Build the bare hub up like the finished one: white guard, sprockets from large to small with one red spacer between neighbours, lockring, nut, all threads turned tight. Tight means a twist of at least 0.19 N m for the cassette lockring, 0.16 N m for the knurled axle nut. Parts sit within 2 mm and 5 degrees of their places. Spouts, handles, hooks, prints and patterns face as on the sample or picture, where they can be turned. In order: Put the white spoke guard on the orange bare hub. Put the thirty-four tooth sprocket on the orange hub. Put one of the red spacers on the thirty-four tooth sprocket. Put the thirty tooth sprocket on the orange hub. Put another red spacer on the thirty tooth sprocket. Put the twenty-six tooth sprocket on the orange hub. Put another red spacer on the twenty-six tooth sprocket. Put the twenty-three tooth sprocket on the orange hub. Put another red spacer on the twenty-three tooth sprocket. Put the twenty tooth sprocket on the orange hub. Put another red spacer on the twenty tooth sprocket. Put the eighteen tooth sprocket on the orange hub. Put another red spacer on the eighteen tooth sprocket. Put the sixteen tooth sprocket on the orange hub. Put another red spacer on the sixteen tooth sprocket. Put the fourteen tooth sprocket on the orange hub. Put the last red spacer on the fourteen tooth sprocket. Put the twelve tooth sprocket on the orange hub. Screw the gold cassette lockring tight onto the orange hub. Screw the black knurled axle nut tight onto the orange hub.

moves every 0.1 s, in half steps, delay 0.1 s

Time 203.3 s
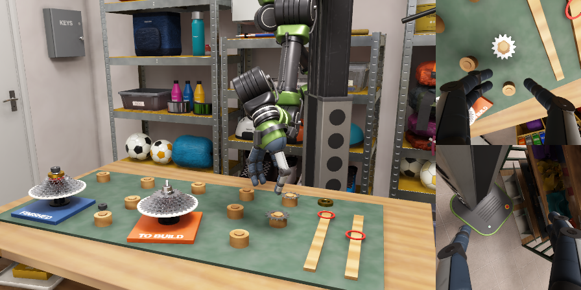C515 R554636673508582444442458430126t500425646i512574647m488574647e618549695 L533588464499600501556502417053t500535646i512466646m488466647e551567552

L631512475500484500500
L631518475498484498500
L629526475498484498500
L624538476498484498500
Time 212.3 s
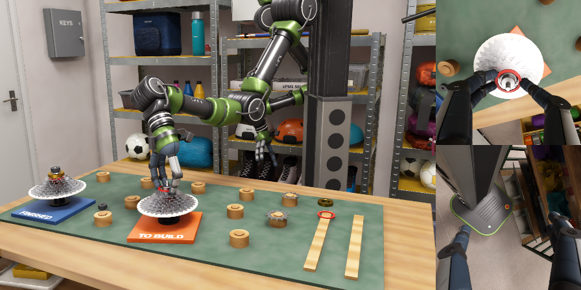C515 R553636673508582444442458430126t500425646i512574647m488574647e618549695 L465593478499600501560502420037t500528645i512474647m488474647e520555546

L502500502
hold
L504502503
Lt500497500m500503500
Lt500499500i500501500m500501500
L502498502t500501500i500499500m500499500
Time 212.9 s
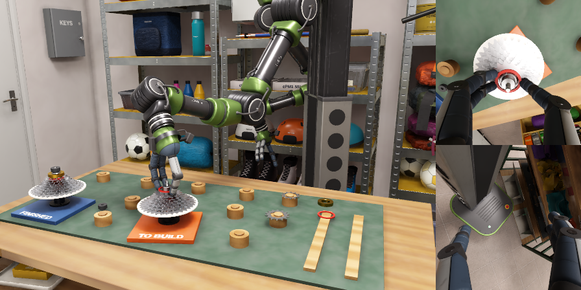C515 R553636673508582444442458430126t500425646i512574647m488574647e618549695 L466593478499600501560502420037t500528645i512474647m488473647e520555546

Lt500502500i500498500m500498500
Lt500503500i500496500m500497500
Lt500505500i500495500m500496500
Lt500507500i500493500m500494500
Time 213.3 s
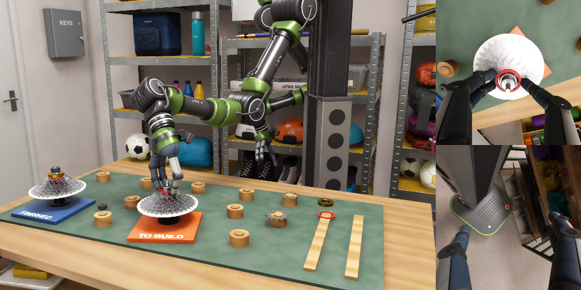C515 R553636673508582444442458430126t500425646i512574647m488574647e618549695 L466593478499600501560502420042t500530645i512471647m488471647e520555546

Lt500508500
hold
Lt500501500
Lt500498500
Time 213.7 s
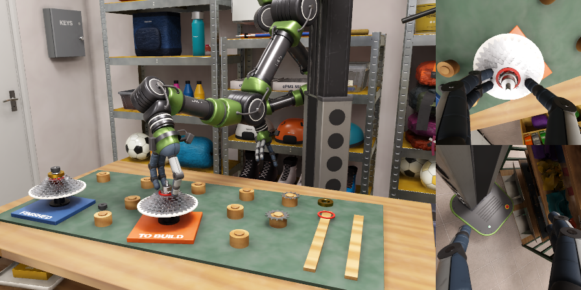C515 R553636673508582444442458430126t500425646i512574647m488574647e618549695 L466593478499600501560502420054t500537645i512465647m488466647e520555546

hold
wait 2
L510466502498498502500t500504500i500496500m500495500
L524436502493496505500t500506500i500494500m500493500
L555418500490488508500m500494500
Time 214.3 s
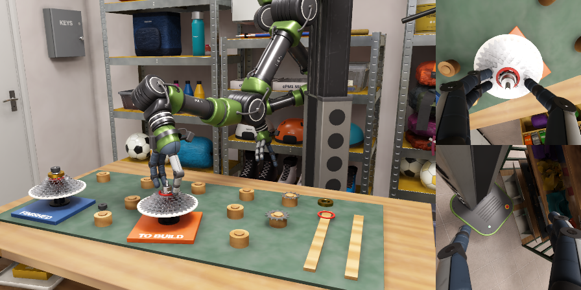C515 R553636673508582444442458430126t500425646i512574647m488574647e618549695 L467589478498600500561501420059t500539645i512463647m488463647e521555547

L587424500488480510500
L616440499488472512500
L631460497488470512500
L637478497488468510500
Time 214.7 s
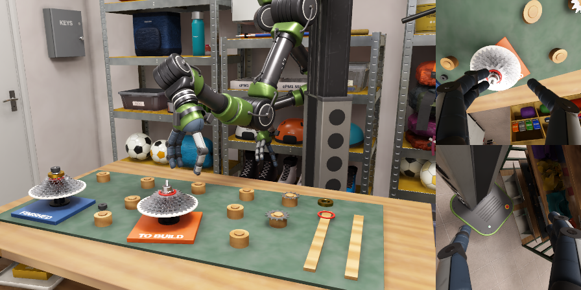C515 R553636673508582444442458430126t500425646i512574647m488574647e618549695 L484578477491599491571500430065t500542645i512460647m488460647e530561550

L637488497486468508500
L637500497489468506500
L636510499493468503500
L633526498500468500500
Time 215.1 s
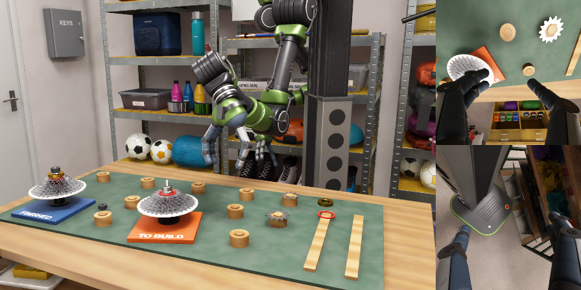C515 R554636673508582444442458430126t500425646i512574647m488574647e618549695 L508577476489598483584500445065t500542645i512460647m488460647e543567556

L625542496505468497500
L611566494511472494500
L594586495518476493500
L570604497522484492500
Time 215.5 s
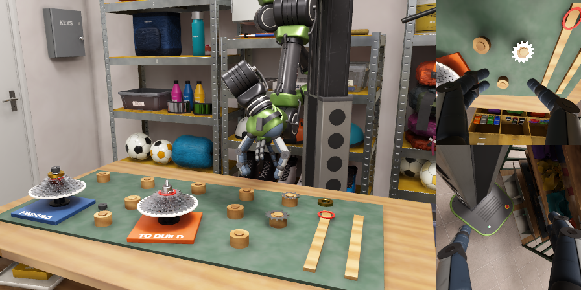C515 R554636673508582444442458430126t500425646i512574647m488574647e618549695 L529587476494599487592500461065t500542645i512460647m488460647e551570559

L547610498522488492500
L525594498518494493500
L512568500513498494500
L504536501
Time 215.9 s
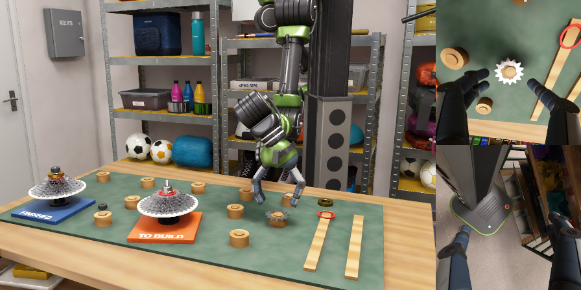C515 R554636673508582444442458430126t500425646i512574647m488574647e618549695 L535605475498600499594501465065t500542645i512460647m488460647e552570559

hold
L500502502500500500500
hold
L500498502
hold
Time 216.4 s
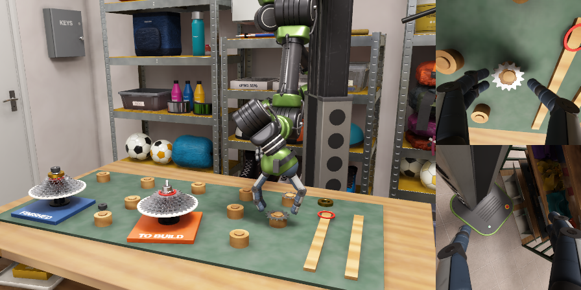C515 R554636673508582444442458430126t500425646i512574647m488574647e618549695 L535607475499600500594501465065t500542645i512460647m488460647e552570559

hold
hold
L498498502
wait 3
L502508502
L502516502
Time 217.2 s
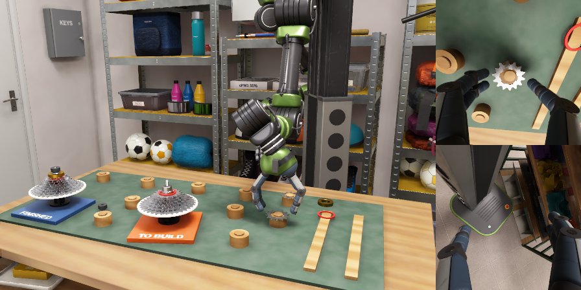C515 R554636673508582444442458430126t500425646i512574647m488574647e618549695 L535607475499600500594501465065t500542645i512460647m488460647e552570559

L502522502
L500518500
L500514500
L500508502
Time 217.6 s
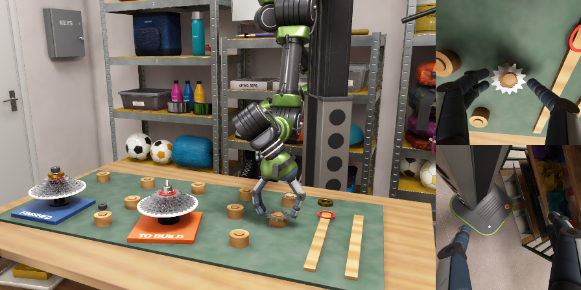C515 R554636673508582444442458430126t500425646i512574647m488574647e618549695 L535610475499600500594501465065t500542645i512460647m488460647e553570559

hold
L502500502
Lt500496500i500504500m500504500
Lt500493500i500506500m500506500
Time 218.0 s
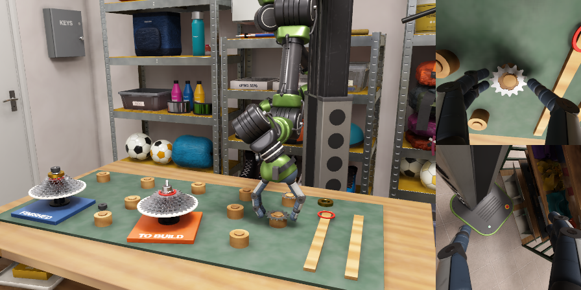C515 R554636673508582444442458430126t500425646i512574647m488574647e618549695 L535611475499600500594501465064t500541645i512460647m488460647e553570559

Lt500496500i500503500m500503500
Lt500497500i500503500m500503500
Lt500499500i500501500m500501500
L500498502t500496499i500503499m500503499
Lt500494499i500504499m500504499
hold
Li500504500m500504500
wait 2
L503484505
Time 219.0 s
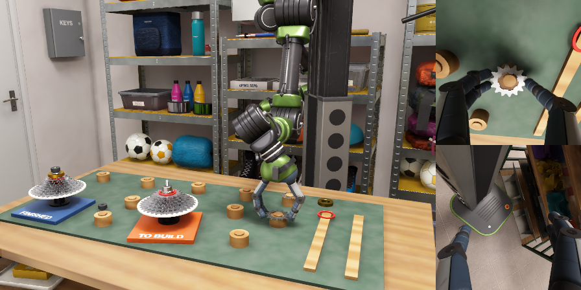C515 R554636673508582444442458430126t500425646i512574647m488574647e618549695 L535611475499600500594501465055t500536645i512464647m488464647e553570559

L505466507
L497434506500504500500
L485408505500512500500
L465402504500526500500
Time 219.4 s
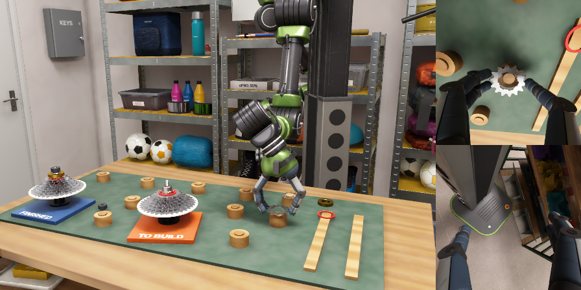C515 R554636673508582444442458430126t500425646i512574647m488574647e618549695 L535604476499600500593501464055t500536645i512464647m488464647e552569558

L450414505500536500500
L438436505500542500500
L436452503500544500500
L434466504500546500500
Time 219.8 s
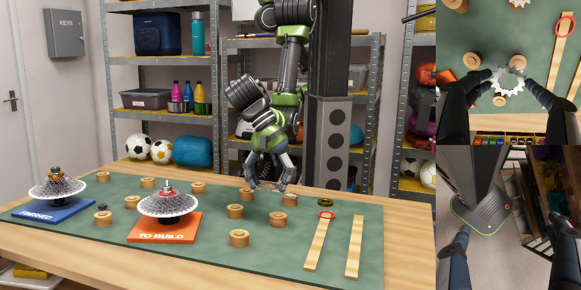C515 R554636673508582444442458430126t500425646i512574647m488574647e618549695 L526590476499600500584501445055t500536645i512464647m488464647e548568556

L436474505500546500500
L436480505500546500500
L436486505500544500500
L436490505500544500500
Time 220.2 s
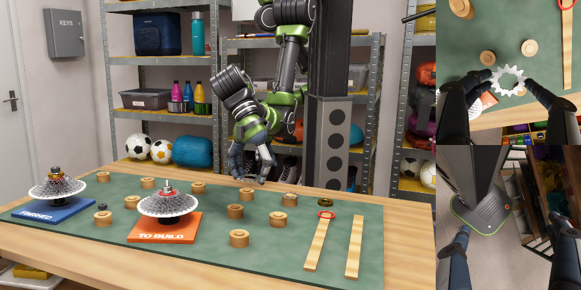C515 R554636673508582444442458430126t500425646i512574647m488574647e618549695 L515586477500600501565501424055t500536645i512464647m488464647e545567555

L436492505500544500500
L436494505500546502500
L436496505500546502500
L436496505500546502500
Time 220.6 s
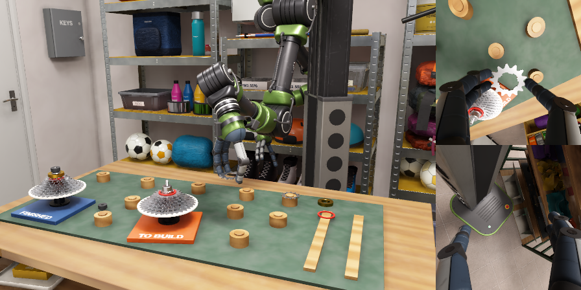C515 R554636673508582444442458430126t500425646i512574647m488574647e618549695 L503585477500600501542501409055t500536645i512464647m488464647e542567555

L436498505500544500500
L436498505500544500500
L436498505500544502500
L436498505500546502500
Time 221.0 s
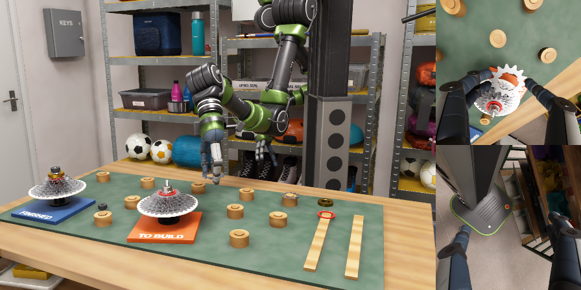C515 R554636673508582444442458430126t500425646i512574647m488574647e618549695 L492585477501600501515501401055t500536645i512464647m488464647e538565554

L436498505500546502500
L436498505500546502500
L436496505500544502500
L436498505500544502500
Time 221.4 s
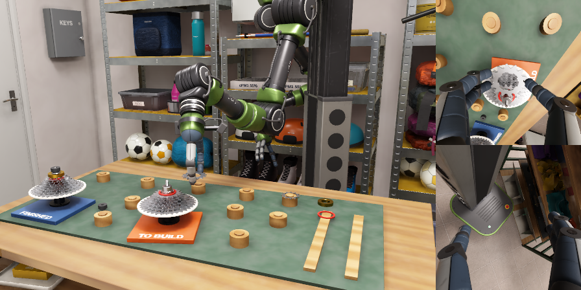C515 R554636673508582444442458430126t500425646i512574647m488574647e618549695 L480585478500600501487501401055t500536645i512464647m488464647e535564552

L438500505500544500500
L440504503500544500500
L444512504500540502500
L463524503500528502500
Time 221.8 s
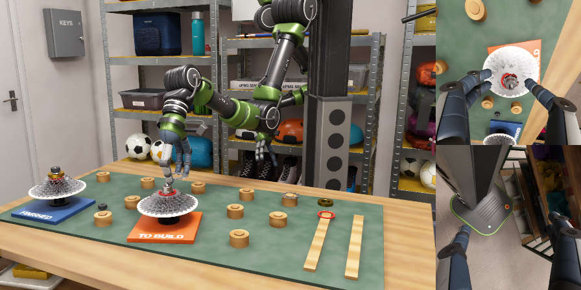C515 R553636673508582444442458430126t500425646i512574647m488574647e618549695 L469585478501600501461502408055t500536645i512464647m488464647e531562550

L483532503
L498526502
hold
hold
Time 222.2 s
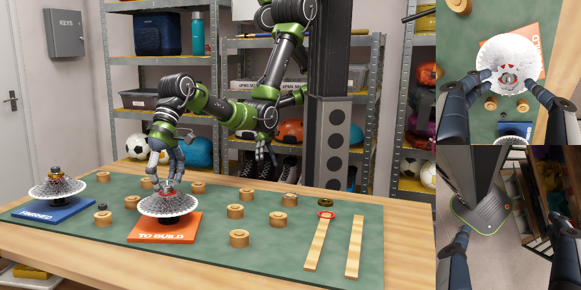C515 R553636673508582444442458430126t500425646i512574647m488574647e618549695 L465590478501600501453501412055t500536645i512464647m488464647e531562551

L502498502
hold
L502498502
L502504502
L502510502
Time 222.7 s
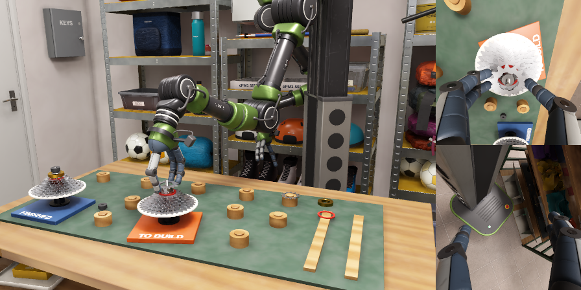C515 R553636673508582444442458430126t500425646i512574647m488574647e618549695 L465591478500600501453501412055t500536645i512464647m488464647e531562551

L504512503
L504510503
hold
hold
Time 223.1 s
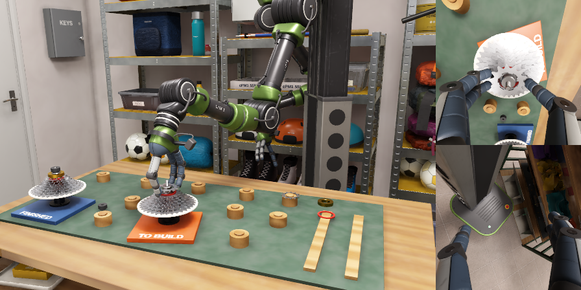C515 R553636673508582444442458430126t500425646i512574647m488574647e618549695 L465593478500600501453501412055t500536645i512464647m488464647e532562551

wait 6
L502500502
hold
L502502502
Lt500497500m500503500
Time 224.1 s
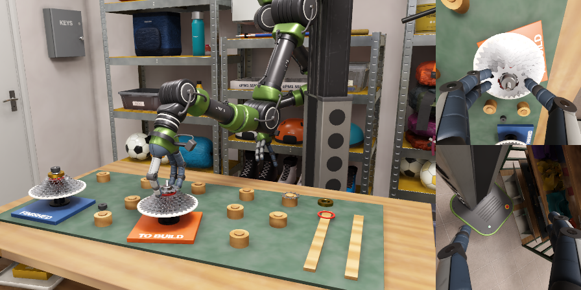C515 R553636673508582444442458430126t500425646i512574647m488574647e618549695 L465593478500600501453501412055t500536645i512464647m488464647e532562552

Lt500499500i500501500m500501500
L502500500t500501500i500499500m500499500
Lt500502500i500497500m500498500
Lt500503500i500496500m500496500
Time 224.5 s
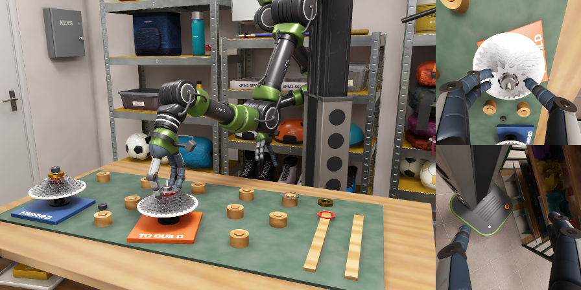C515 R553636673508582444442458430126t500425646i512574647m488574647e618549695 L465594478500600501453501412057t500537645i512463647m488463647e532562552

Lt500504500i500496500m500496500
hold
hold
hold
hold
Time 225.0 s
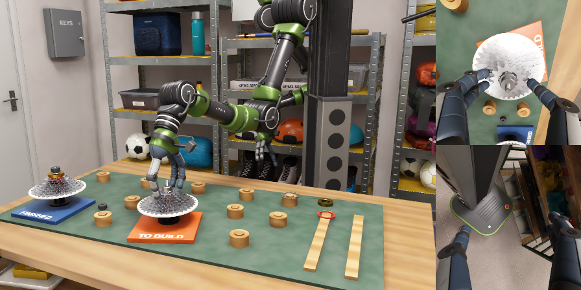C515 R553636673508582444442458430126t500425646i512574647m488574647e618549695 L465594478500600501453501412065t500541645i512459647m488460647e532562552

L502490502
L506482503500498500500
L522478504500492500500
L544480504500484500500t500496500i500504500m500504500
L574486505500472500500t500495500i500505500m500505500
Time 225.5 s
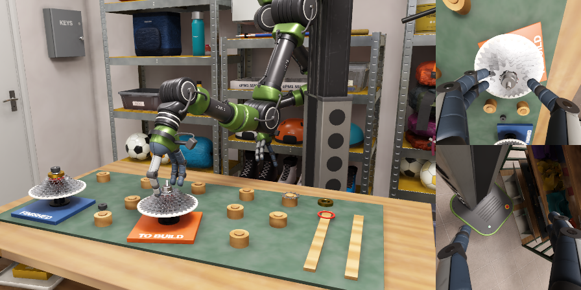C515 R553636673508582444442458430126t500425646i512574647m488574647e618549695 L467591478500600501456501410065t500541645i512459647m488460647e533563552

L596492507500464500500t500495500
L610496508500458500500t500498500i500502500m500502500
L617498507500456500500t500495499i500504499m500504499
L617498507500454500500t500498500i500502500m500502500
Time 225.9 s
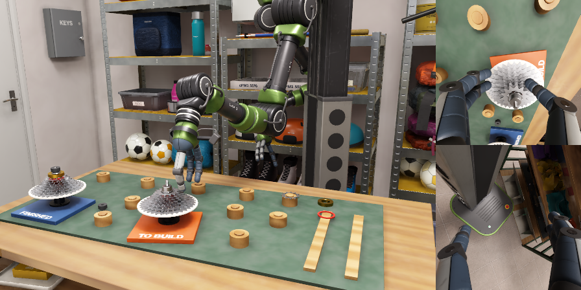C515 R554636673508582444442458430126t500425646i512574647m488574647e618549695 L484590479500600501476501403056t500537645i512464647m488464647e541567557

L617498507500454498500t500495499i500504499m500504499
L616498509500454498500t500501500i500500501m500500501
L616498509500456498500i500499500m500499500
L617500507500456498500t500503501i500499500
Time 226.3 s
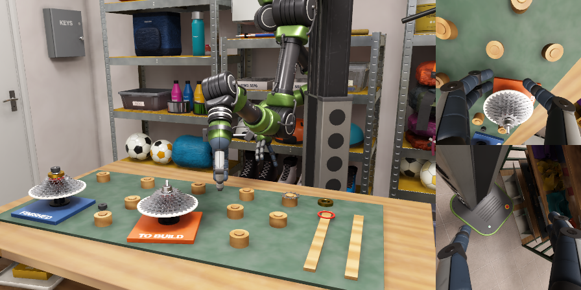C515 R554636673508582444442458430126t500425646i512574647m488574647e618549695 L504590480499600501504501400050t500533645i512466647m488466647e549570563

L615500507500456498500
L615500507500456498500
L615502507500456498500
L617506507500454498500
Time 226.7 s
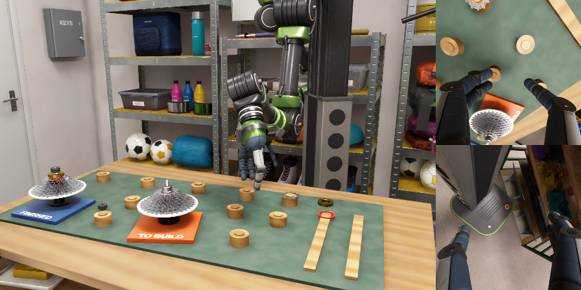C515 R554636673508582444442458430126t500425646i512574647m488574647e618549695 L524590481499600501531501405053t500536646i512466646m488465647e555572567

L615510507500454500500
L616516509500456498500
L615520507500456498500
L615532507500456498500
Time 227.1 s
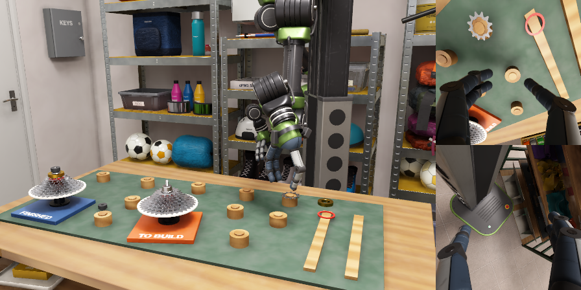C515 R554636673508582444442458430126t500425646i512574647m488574647e618549695 L545592483499600501555502417054t500536646i512466646m488465647e560573572

L611544506500456498500
L599564506500462498500
L582578507500468498500
L554574506498480498500
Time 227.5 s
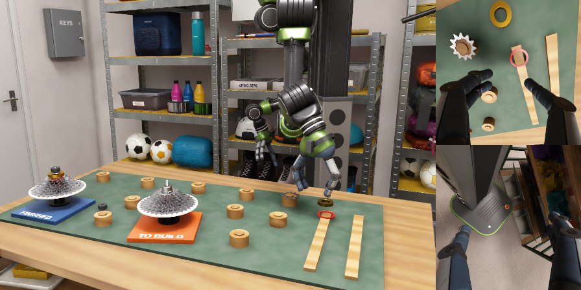C515 R554636673508582444442458430126t500425646i512574647m488574647e618549695 L564601483499600501575502433054t500536646i512466646m488465647e562573576

L528558505498488500500
L508532501498496500500
hold
hold
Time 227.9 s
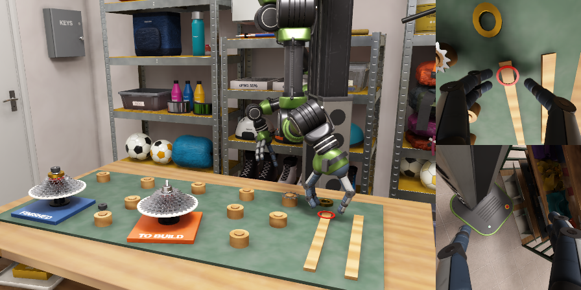C515 R554636673508582444442458430126t500425646i512574647m488574647e618549695 L569611484499600501579501439054t500536646i512466646m488465647e562573578

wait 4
L498500502
hold
hold
hold
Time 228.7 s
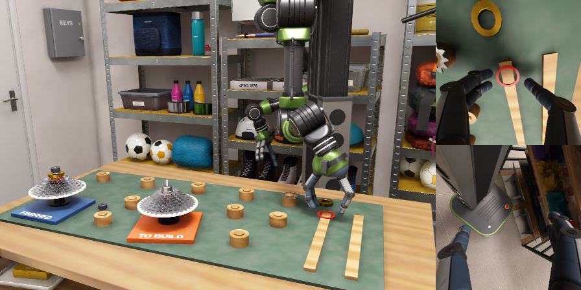C515 R554636673508582444442458430126t500425646i512574647m488574647e618549695 L569611484499600500579501439054t500536646i512466646m488465647e562573578

L500508500t500497500i500502500m500503500
L500516502
L500520502
L500520502t500497500i500503500m500502500
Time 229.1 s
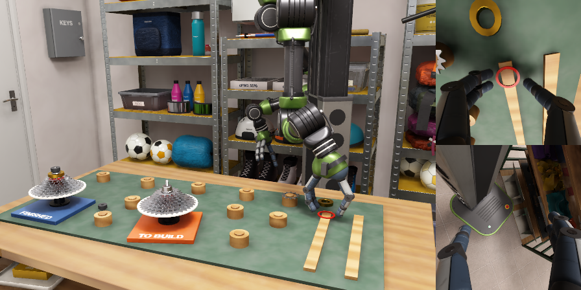C515 R554636673508582444442458430126t500425646i512574647m488574647e618549695 L569613484499600501579501439049t500534646i512467646m488467647e562573579

L500514500t500499500i500501500m500501500
L500510502
Lt500501500
hold
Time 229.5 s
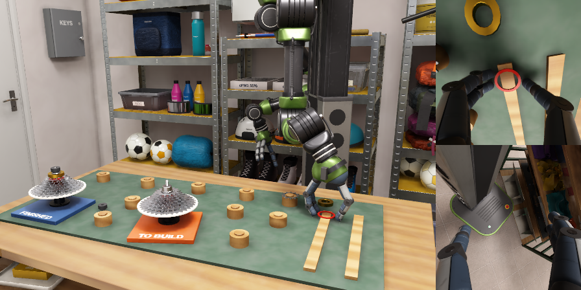C515 R554636673508582444442458430126t500425646i512574647m488574647e618549695 L569615484499600500579501439047t500533646i512468646m488468647e562573579

hold
Lt500495500i500505500m500505500
hold
Lm500505500
L500500500t500495500i500505500m500505500
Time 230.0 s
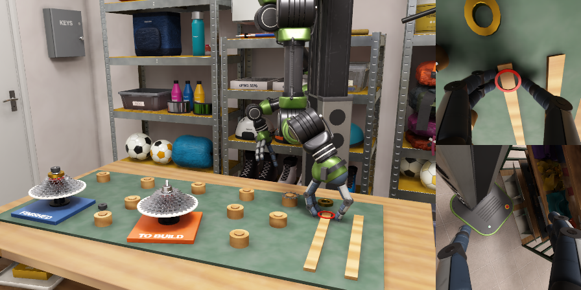C515 R554636673508582444442458430126t500425646i512574647m488574647e618549695 L569615484499600500579501439040t500530646i512472646m488472647e562573579

Lt500495500i500505500m500505500
Lt500498500i500501500m500501500
Lt500495498i500502499m500503499
Lt500494498i500503499
Lt500493498i500505499m500505499
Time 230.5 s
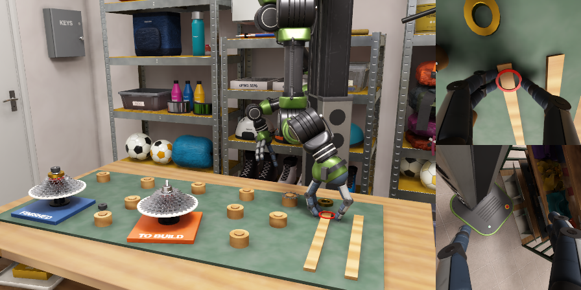C515 R554636673508582444442458430126t500425646i512574647m488574647e618549695 L569615484499600500579501439038t500529646i512474647m488474647e562573579

hold
hold
L498466502
L494434501
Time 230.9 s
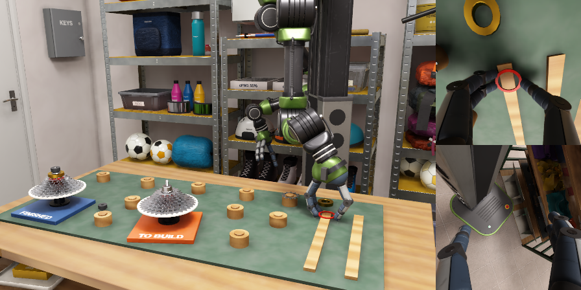C515 R554636673508582444442458430126t500425646i512574647m488574647e618549695 L569614484499600501579501439037t500528645i512474647m488474647e562573579

L480402500500502500500
L460392499500506500500
L433398498500510500500
L411412498502512500500
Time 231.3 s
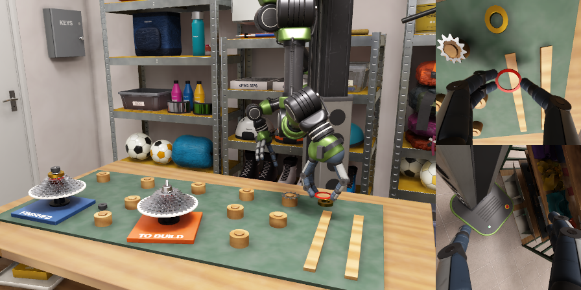C515 R554636673508582444442458430126t500425646i512574647m488574647e618549695 L563597483499600500577501437037t500528645i512474647m488474647e561573574

L393432497502512500500
L383448495502514500500
L377464496500516500500
L375474495500516500500
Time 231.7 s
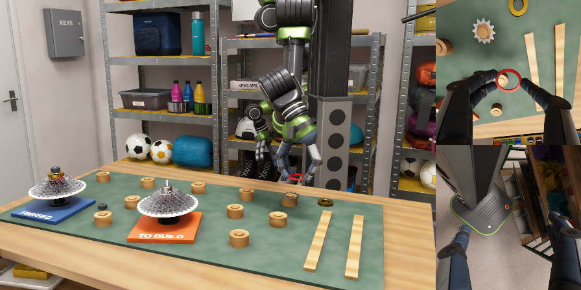C515 R554636673508582444442458430126t500425646i512574647m488574647e618549695 L543587482500600501572501430037t500528645i512474647m488474647e556572565

L373480495500516500500
L371486495500516502500
L370492497500516502500
L370496497502516502500
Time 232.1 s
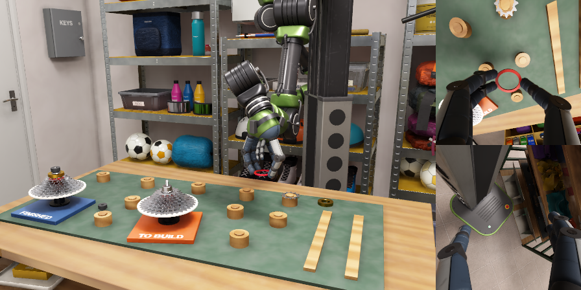C515 R554636673508582444442458430126t500425646i512574647m488574647e618549695 L520584481500600501565501424037t500528645i512474647m488474647e548569559

L372498497502516502500
L371498495500516502500
L370498497500516502500
L370498497500516500500
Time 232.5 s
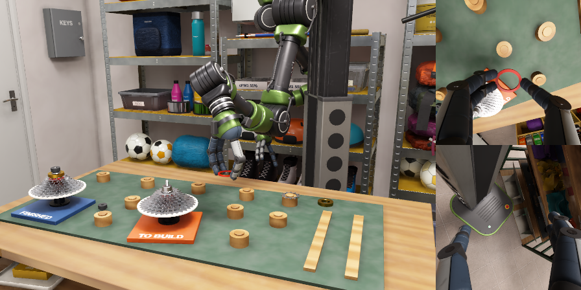C515 R554636673508582444442458430126t500425646i512574647m488574647e618549695 L497584480500600501557501418037t500528645i512474647m488474647e538565553

L372498497500516500500
L375500495500516502500
L379504496500516502500
L391512496500514502500
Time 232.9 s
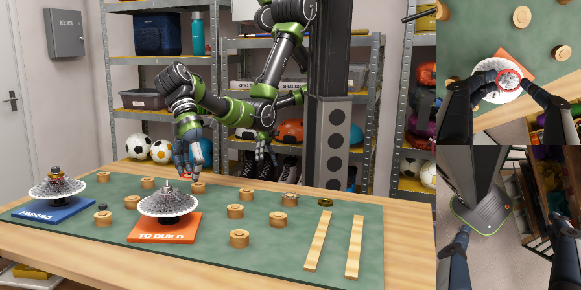C515 R553636673508582444442458430126t500425646i512574647m488574647e618549695 L475585478500600502549501413037t500528645i512474647m488474647e525558548

L427524499
L465532502
L493524503
hold
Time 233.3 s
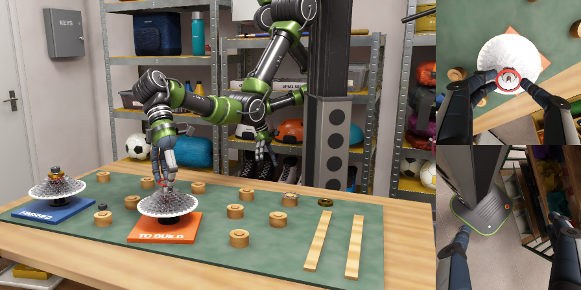C515 R553636673508582444442458430126t500425646i512574647m488574647e618549695 L465590478500600502545501411037t500528645i512474647m488474647e521555547

L504500501
hold
hold
L502498502
hold
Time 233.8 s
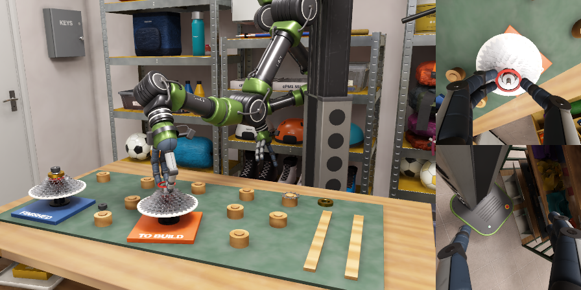C515 R553636673508582444442458430126t500425646i512574647m488574647e618549695 L465590478500600502545501411037t500528645i512474647m488474647e521556547

L504498503
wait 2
L504500503
L504502503
L504506503
L504506503
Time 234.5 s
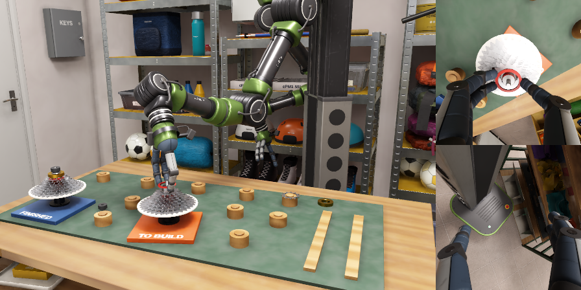C515 R553636673508582444442458430126t500425646i512574647m488574647e618549695 L465591478500600502545501411037t500528645i512474647m488474647e521556547

hold
hold
hold
L502500502
L500502502
